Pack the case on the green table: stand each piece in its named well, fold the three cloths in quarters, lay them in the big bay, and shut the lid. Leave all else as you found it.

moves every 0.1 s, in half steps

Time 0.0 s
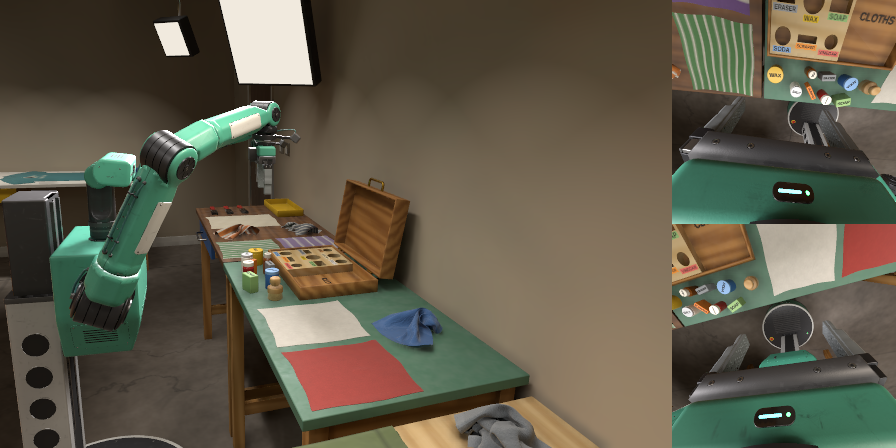C514 R450568610500600500529500404110e407536530 L430582728500600500529500404110e342556718

R498498498 L498498498
R498496498 L498494498
R498488498e504490503 L498486498e504490499
R497476495e504478501 L499476496e504476501
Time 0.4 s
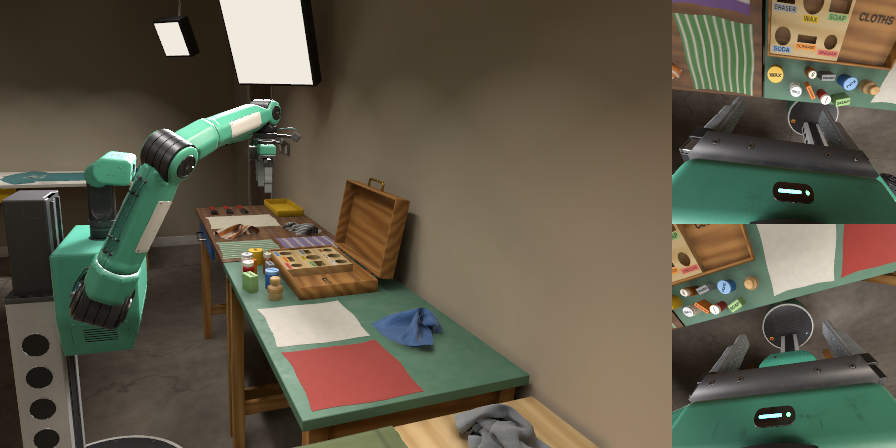C514 R450566610500600499529499404110e407536530 L430580728500600500529500404110e342555718

R497466495e504466501 L497464495e504466501
R497456495e503462505 L496456497e504460499
R498446498e503460507 L498446498e507456495
R498446498e503460507 L498444498e509456496
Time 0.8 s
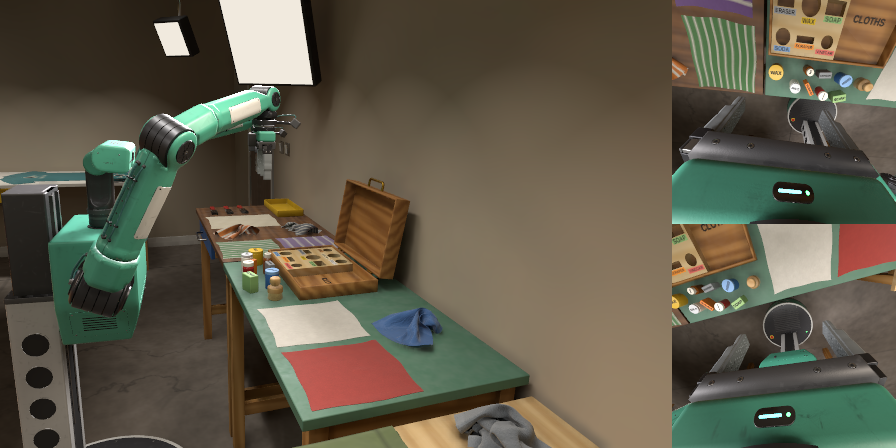C514 R450556610500600500529500404110e407528530 L430570728500600500529500404110e342546717

R498454498e503460505 L499452496e507458497
R498458498e504460503 L499458496e506460499
R498456498e504460503 L498456498e506458501
R499456496e504460503 L498454498e506458501
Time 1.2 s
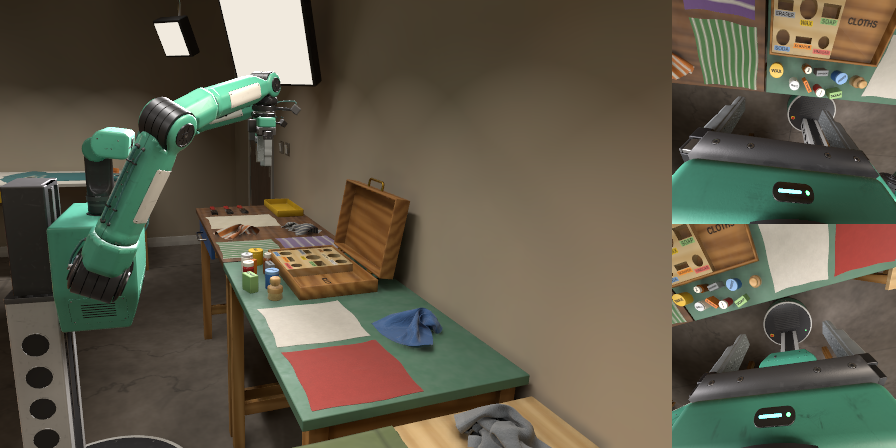C514 R450547610500600500529499404110e407518531 L430561728500600500529500404110e342537717

R499456496e504460503 L498454498e504458499
R499458496e504460503 L499456496e504458501
R496458497e504460503 L497458495e504460501
R496456497e504460503 L496456497e504458499
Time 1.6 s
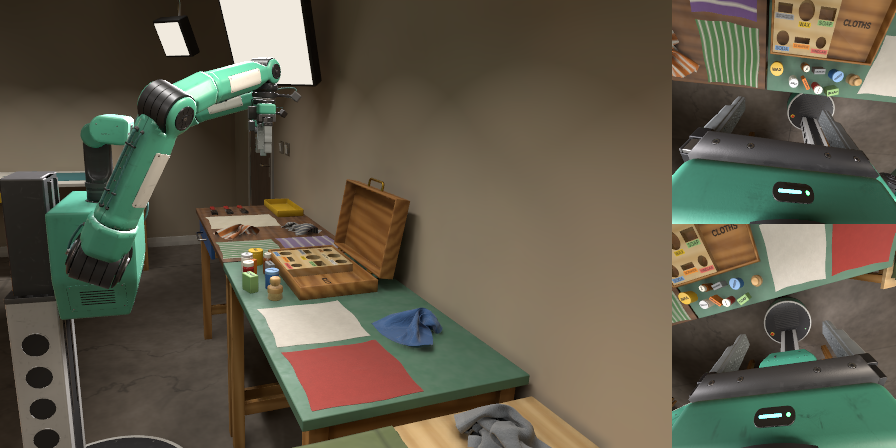C514 R450538610500600500529500404110e407509531 L430552728500600500529500404110e342528717

R498456498e504460503 L498456498e504458499
R499458496e504460503 L499456496e506460501
R499458496e504460503 L499456496e506460501
R498456498e504460503 L498456498e504458499
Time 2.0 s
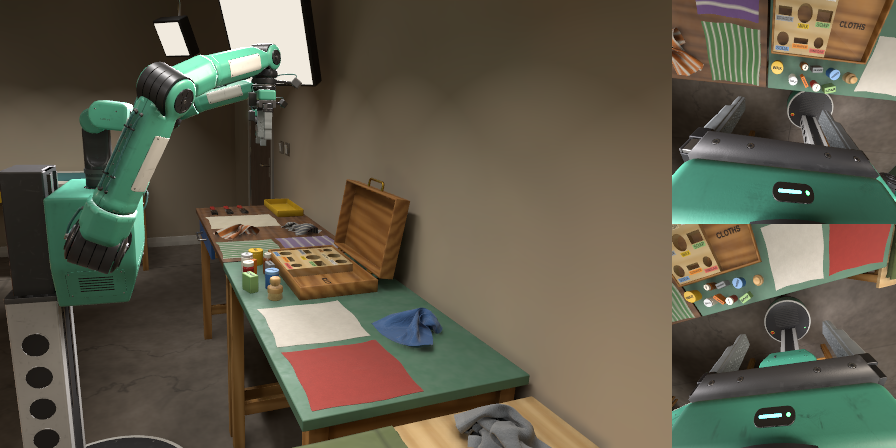C514 R450529610500600500529499404110e407500531 L430543728500600500529500404110e342519717

R496458497e503460505 L496456497e504458499
R496458497e504460503 L497456495e504460499
R499460496e504460503 L499458496e506460501
R499466496e504460501 L498466498e504462503
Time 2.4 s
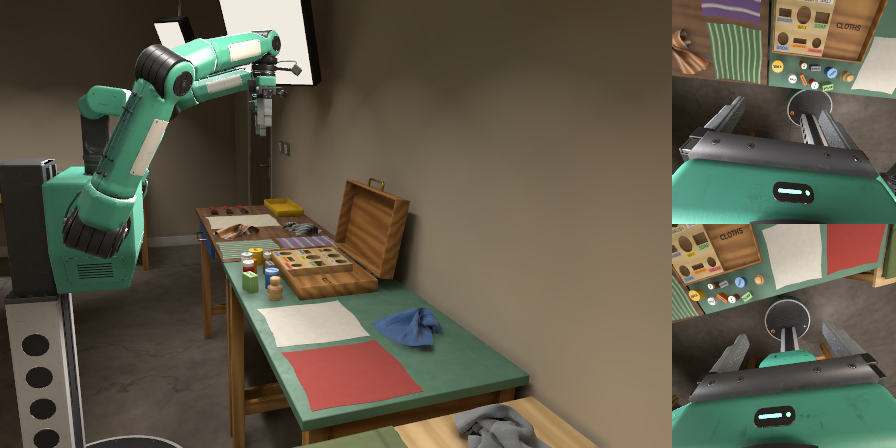C514 R450521610500600499529499404110e407491531 L430535728500600500529500404110e342510717

R499476496e504468499 L498476498e501470504
R499488496e504484501 L498486498
hold
hold
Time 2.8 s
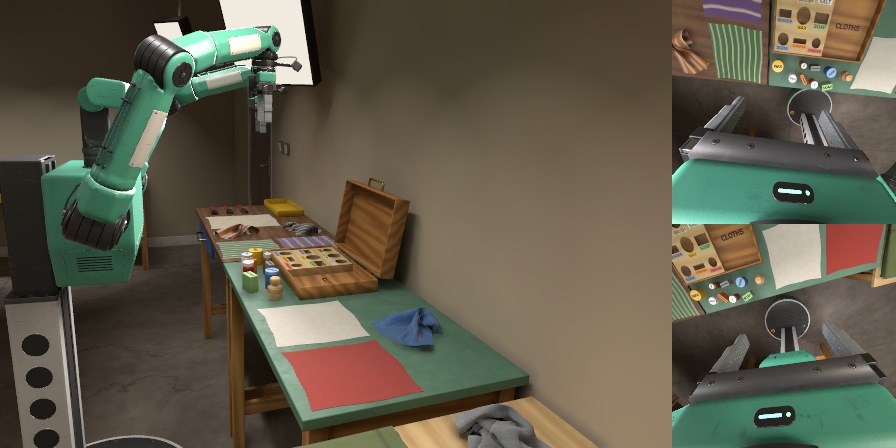C514 R450518610500600499529499404110e407486530 L430532728500600500529500404110e342506718

R496496497
L497496495
hold
B505500500
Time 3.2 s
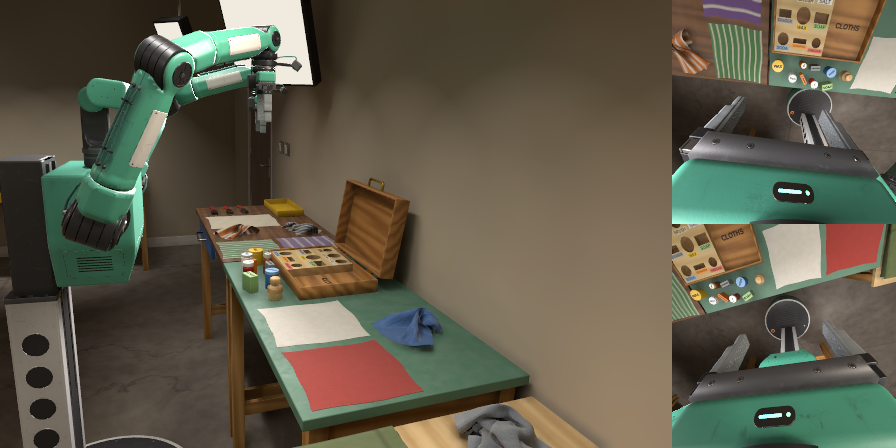C514 R450518610500600500529499404110e407486530 L430532728500600500529500404110e342506718

B515500500
B528500500
B539500500
B546500500
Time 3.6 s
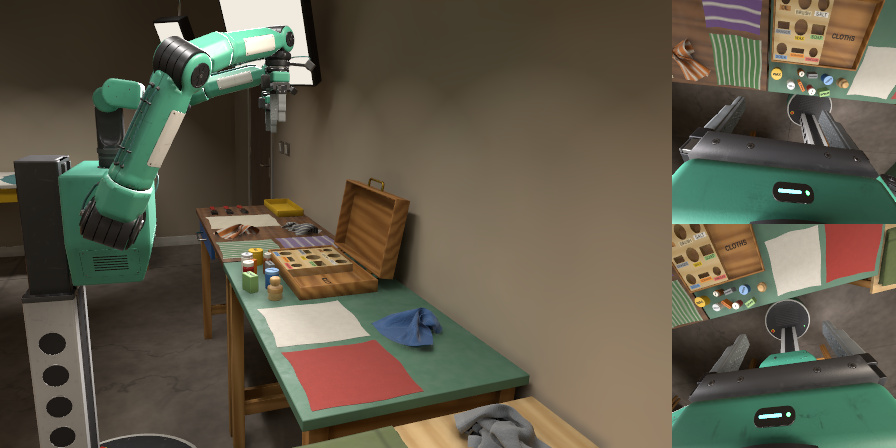C514 R462518614500600500529500404110e417487534 L442532732500600500529500404110e353506721

B546500500
B543500500
B535500500
B524500500
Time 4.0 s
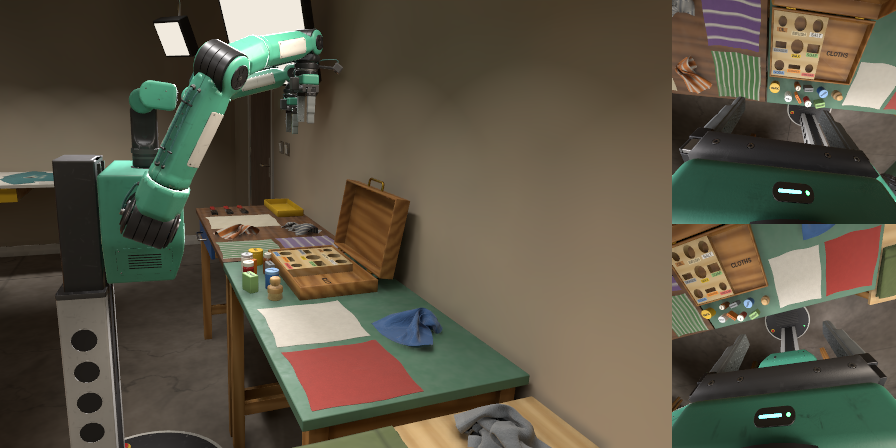C514 R480518619500600499529499404110e434486538 L459532737499600500529500404110e369505726

B511500500
hold
hold
hold
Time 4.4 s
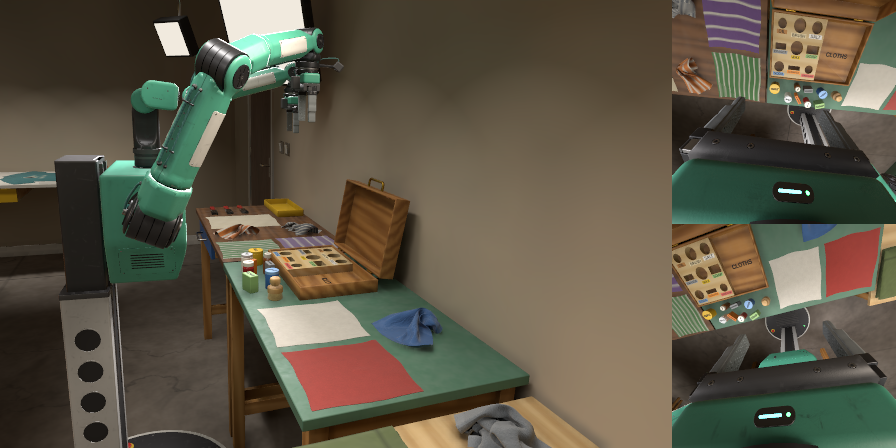C514 R479518619500600500529500404110e437486539 L459532737500600500529500404110e371505727

hold
hold
hold
hold
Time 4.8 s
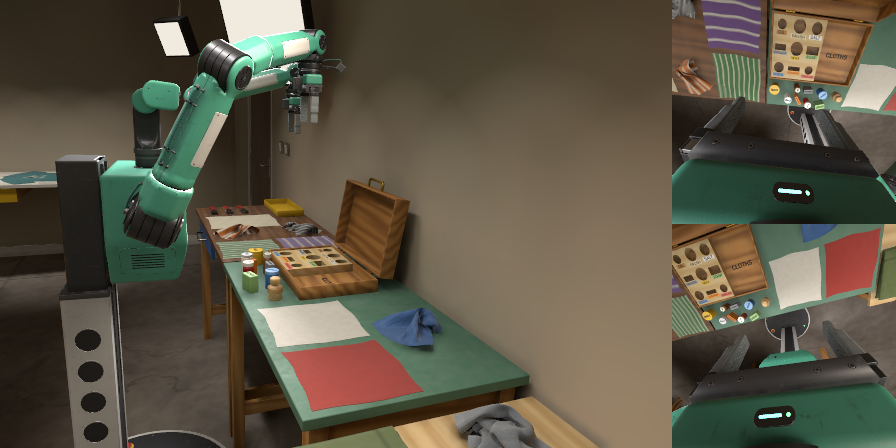C514 R481518620500600499529499404110e437486539 L461532737499600500529500404110e372506727

hold
hold
hold
L498498498
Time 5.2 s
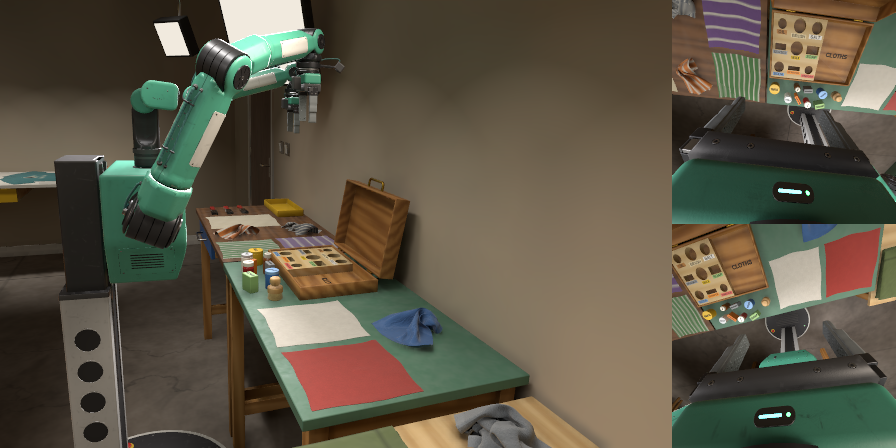C514 R480518619500600500529500404110e437486539 L460532737500600500529500404110e372506727

L491498502
L482496509500498498500
L471494514498496498500e478500506
L461494519498494498500e470500506
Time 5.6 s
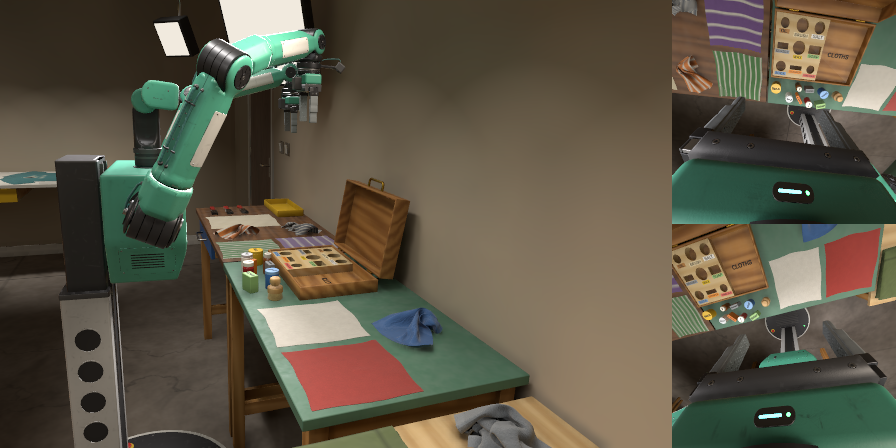C514 R480518620500600499529499404110e437486539 L456532740501600499531499405110e369506728

L452496523496492497500e462504508
L445498528496492497500e453508511
L439502530495492495500e446512514
L434508532495492495500e441516517
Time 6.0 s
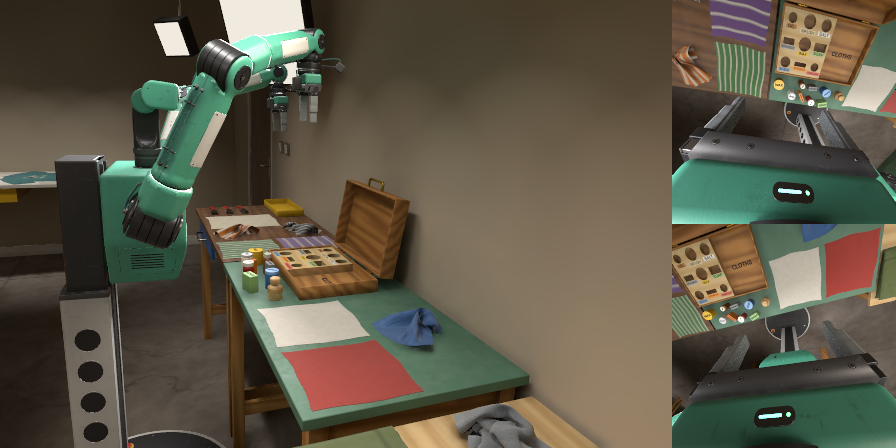C514 R480518619500600500529500404110e437486539 L446532746504600497536496407110e357507731

L428516534493490496500e437522518
L425524536493490496500e435528519
L423536537493488496500e430536521
L425548540494488499500e432540521
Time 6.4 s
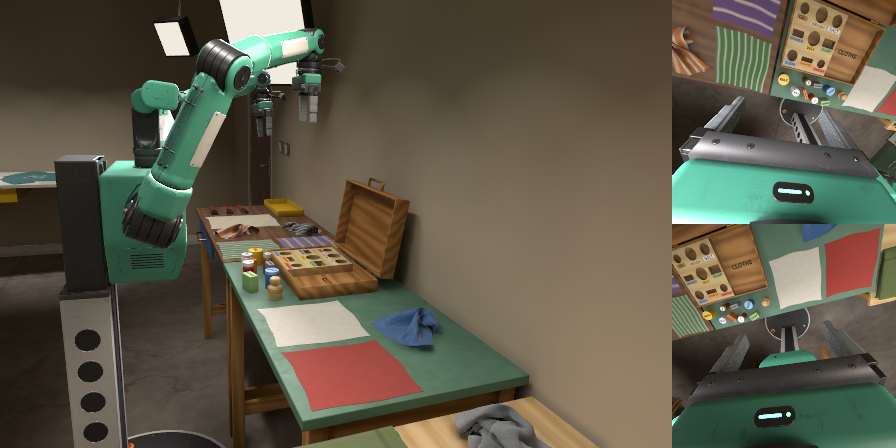C514 R480518620500600500529500404110e437486539 L428539755508599491544489411110e342514735

L426564540496486501500e434548521
L430580541495486503500e439554520
L435596540497486505500e443562521
L439612537501486506500e449568522
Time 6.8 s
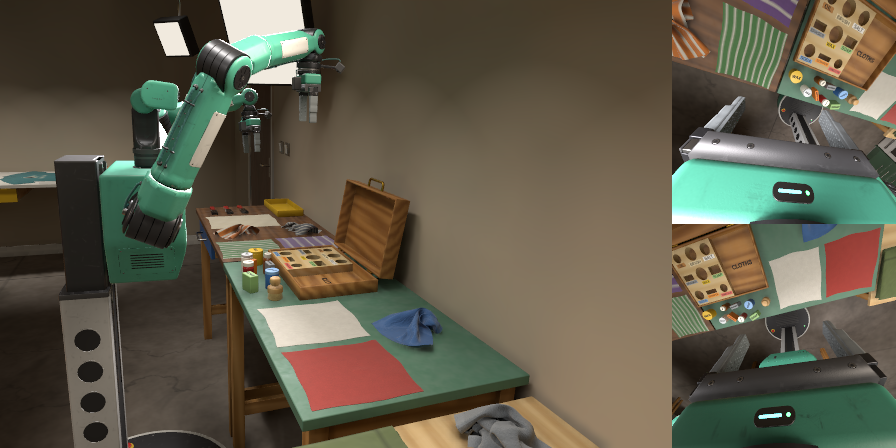C514 R480518620500600500529500404110e437487539 L414559765507599489553487416110e327526739

L447622528500486508500
L460626516500490508500
L471630502502496511500e477576524
L484626489502500509500e487576524
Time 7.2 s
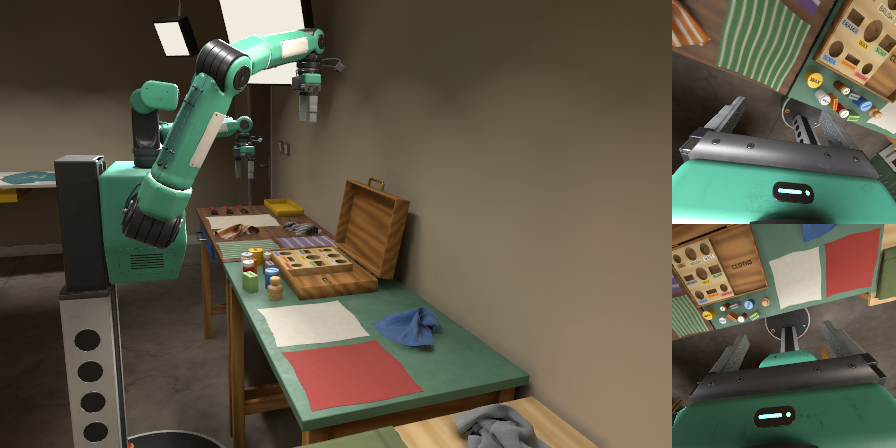C514 R480518620500600500529500404110e437487539 L407587768501599490558491419110e319542744

L497622477503502507500e493576523
L507614467503506505500e505574524
L515604456501510504500e514572523
L523594449502514502500e520570522
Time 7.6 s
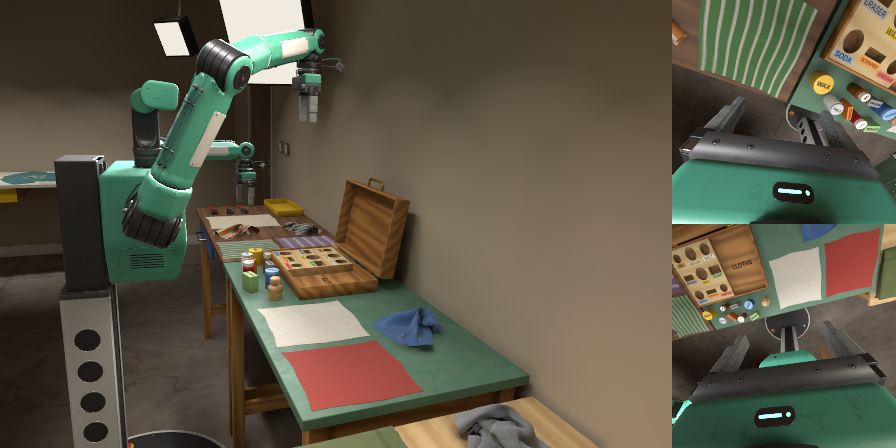C514 R480518620500600499529499404110e437487539 L409611761498600491554494416110e318557748

L528586442504516501500e529562520
L531572439504516501500e531554519
L530560441504516499500e531548517
L532550441505516497500e532538515
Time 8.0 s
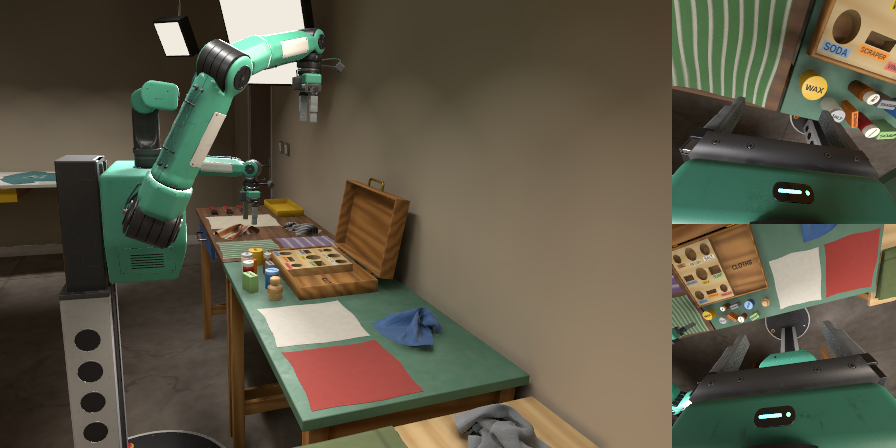C514 R480518620500600499529499404110e437487539 L416627749497600494544496410110e324569752

L528542444505516497500e534530513
L525536446505516497500e532528513
L522526453505514497500
L518518461505512497500
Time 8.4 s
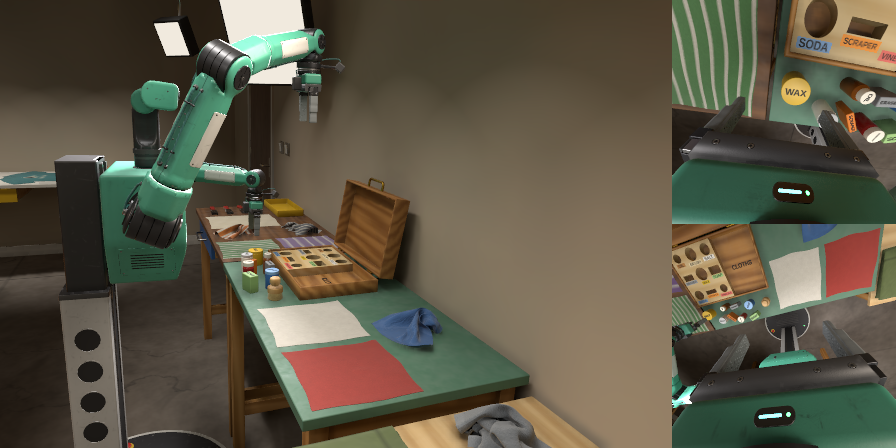C514 R480518619500600500529499404110e437487539 L422634738498600498533499406110e330575755

L515514468503508496500
L509510475502506498500
L506506483502506498500
L502502490
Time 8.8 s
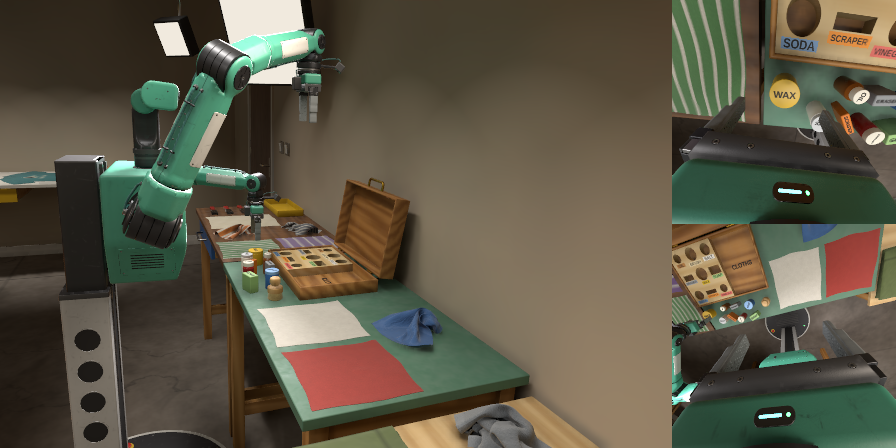C514 R480518620500600500529499404110e437487539 L424636734500600500529500404110e334577755

L499498494
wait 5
L498496498
hold
hold
hold
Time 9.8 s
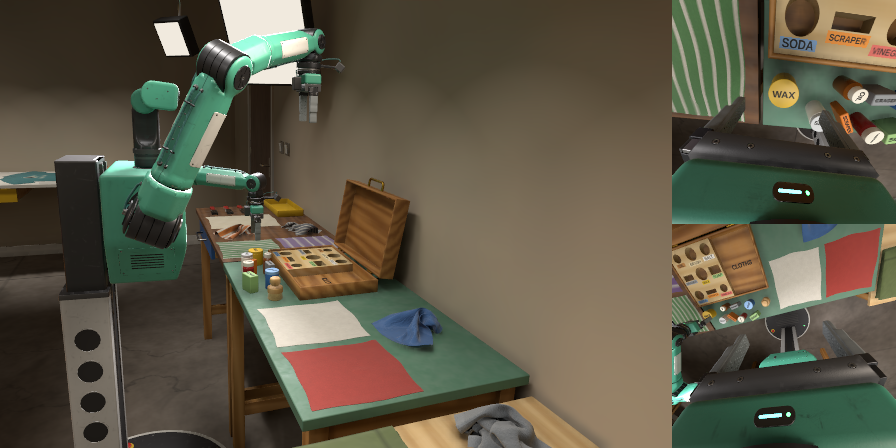C514 R480518620500600499529499404110e437487539 L424636734500600500529500404110e334577755

L496504497500500500462
L496512497
L498526498
L498538498
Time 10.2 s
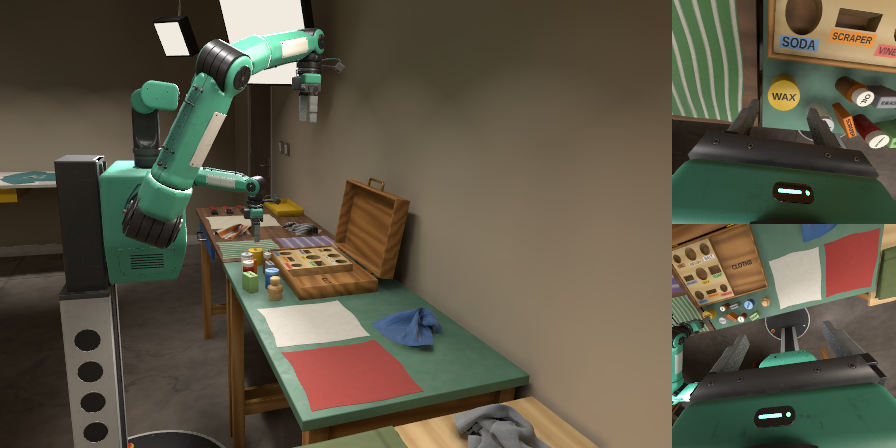C514 R480518619500600500529499404110e437487539 L424639734500600500529500404072e334578755

L498546498
L498548498
L498546498
L498542498
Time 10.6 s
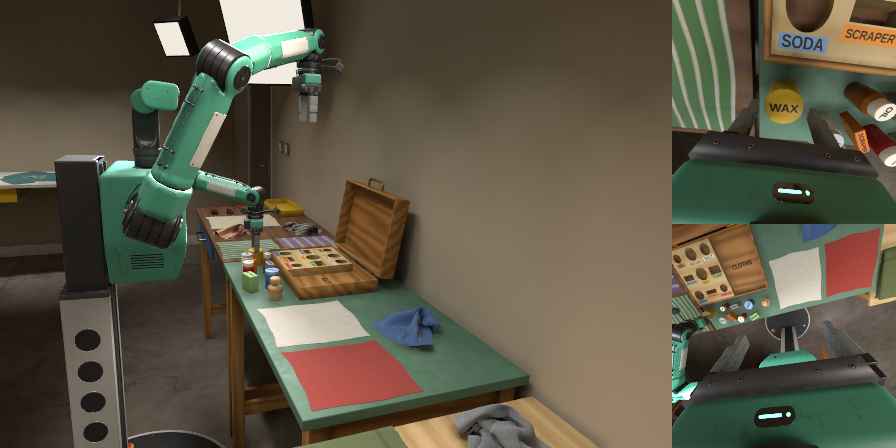C514 R480518620500600500529499404110e437487539 L424651734500600500529500404072e335579756

L498532498
L498518498
L498506498
hold
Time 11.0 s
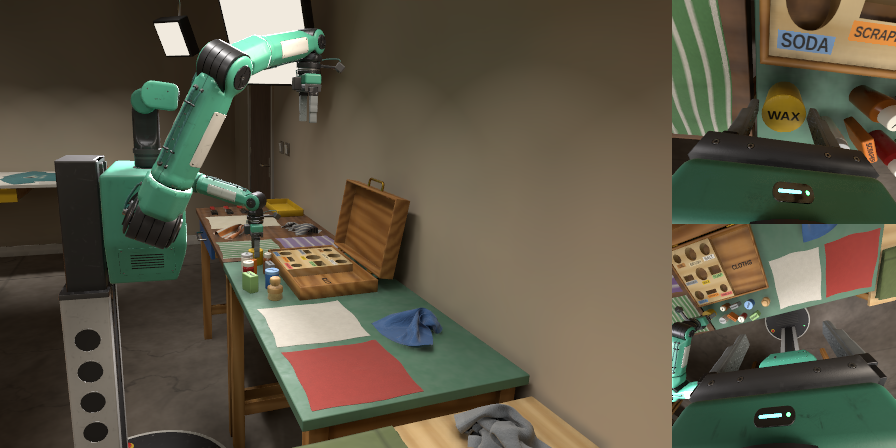C514 R480518619500600499529499404110e437487539 L424655734500600500529500404072e336580756

L498498498
hold
L498498498500500500495
hold
L500498498500500500495
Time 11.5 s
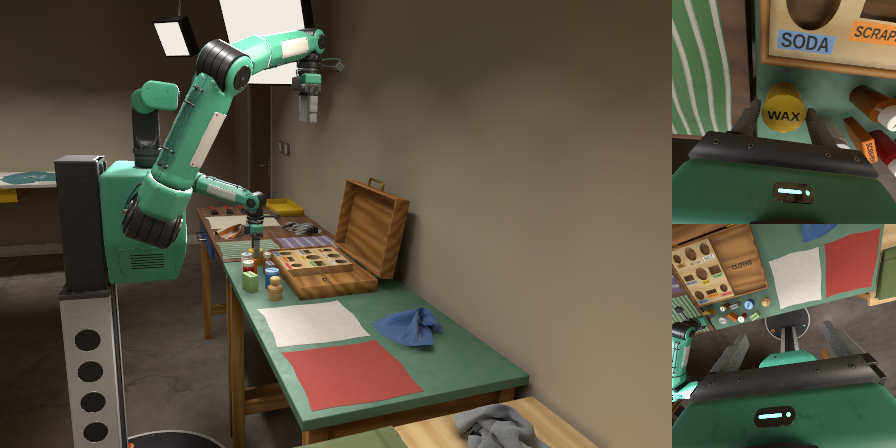C514 R480518620500600500529499404110e437487539 L424655734500600500529500404062e336581756

hold
L500496498500500498495
hold
L498496500500500500495
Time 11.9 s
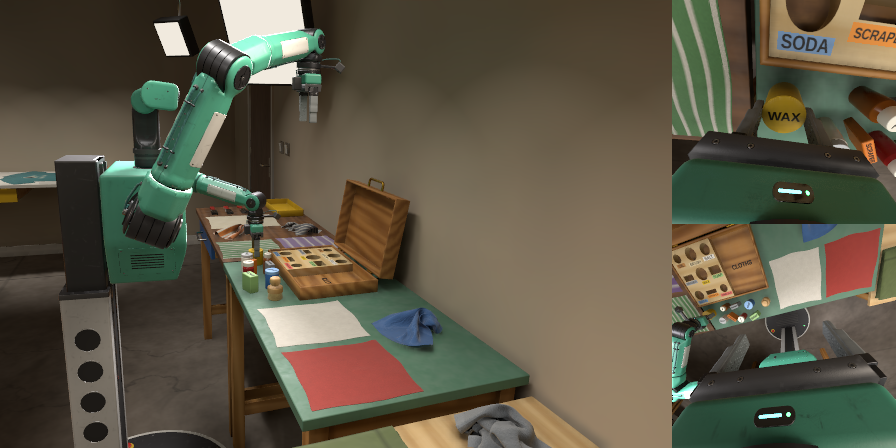C514 R480518620500600499529499404110e437487539 L424655734500600500529500404058e335580756

hold
L498494498
L499484496
L498468498
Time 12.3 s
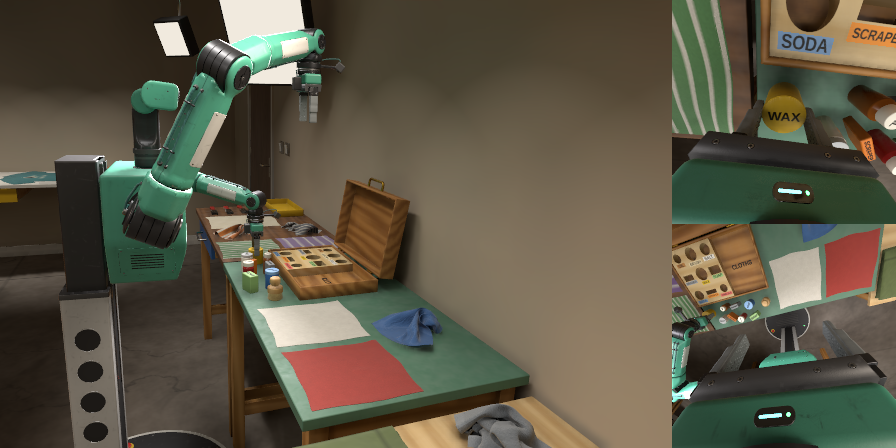C514 R480518620500600499529499404110e437487539 L424653734500600500529500404058e335580756

L500440498
L507420497
L530422494
L558440494
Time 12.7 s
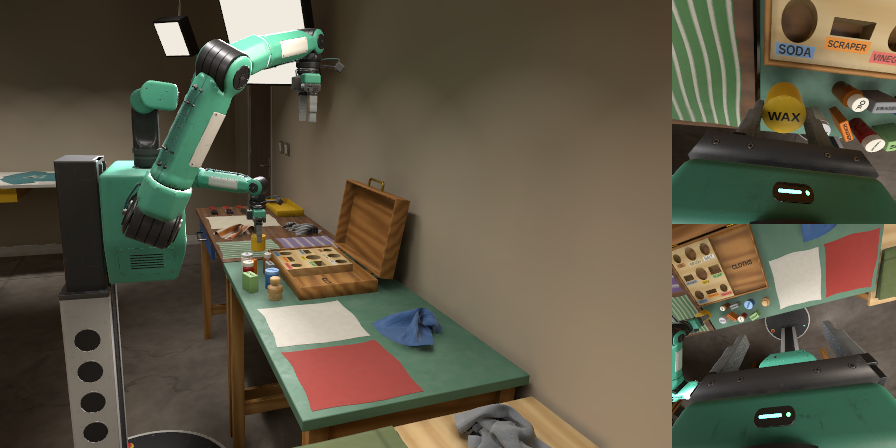C514 R480518619500600500529499404110e437487539 L428639734500600500529500404058e336580756

L581468494
L593488493
L596498491e604548499
L594498491e604538493
